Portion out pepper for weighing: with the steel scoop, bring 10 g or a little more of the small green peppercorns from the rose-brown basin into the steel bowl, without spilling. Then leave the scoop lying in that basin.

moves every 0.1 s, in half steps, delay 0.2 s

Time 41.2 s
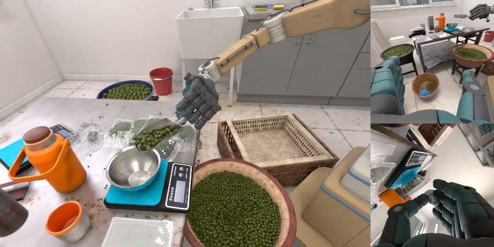C538 R495580369467517407568437464008t500478679i543512682m514512683r486512683l457512682e590538458 L604601180415528545549508587157t500597680i543407683m514407683r486407683l457407683e706567217

R473470506514496482500
R479472501516498482500
R484472497514500483500
R489474494512498483500
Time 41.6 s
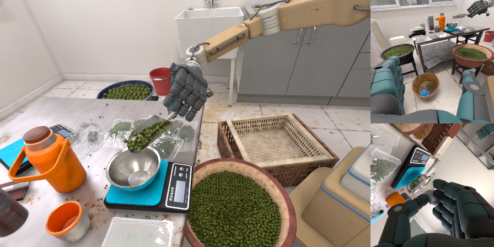C538 R489576371473531409561432459008t500478679i543512682m514512683r486512683l457512682e584532456 L604601180415528545549508587157t500597680i543407683m514407683r486407683l457407683e706567217

R494478494511498485500
R496482494510500489500
R497484497506502494500
R500488500503502497500
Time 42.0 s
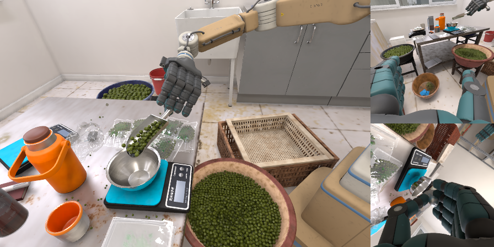C538 R486572369479544413552429452008t500478679i543512683m514512683r486512683l457512682e578527453 L604601180415528545549508587157t500597680i543407683m514407683r486407683l457407683e706567217

R502492501
R504494499500500500500
R504494499
hold
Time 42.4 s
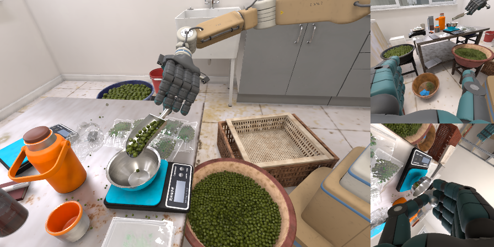C538 R485571369479546414550429450008t500478679i543512683m514512683r486512683l457512682e577526453 L604601180415528545549508587157t500597680i543407683m514407683r486407683l457407683e706567217

hold
hold
hold
R506492500
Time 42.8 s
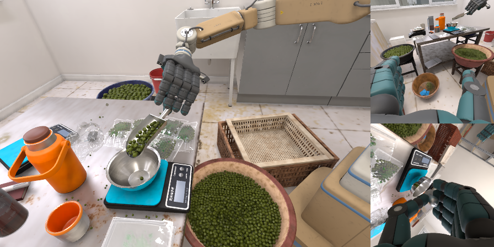C538 R485571369479546414550429450008t500478679i543512683m514512683r486512683l457512682e577526453 L604601180415528545549508587157t500597680i543407683m514407683r486407683l457407683e706567217

hold
R506494500
hold
hold
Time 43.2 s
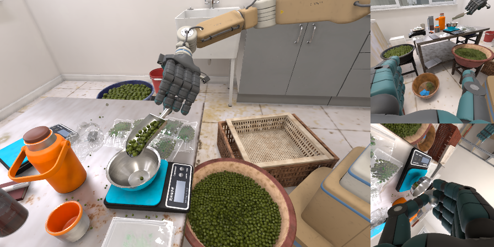C538 R486570369479546414550429450008t500478679i543512683m514512683r486512683l457512682e577525453 L604601180415528545549508587157t500597680i543407683m514407683r486407683l457407683e706567217

R504492499501500498500
R503488497503500497500
R502484494506500494500
R501482492509500490500
R498478493513502487500
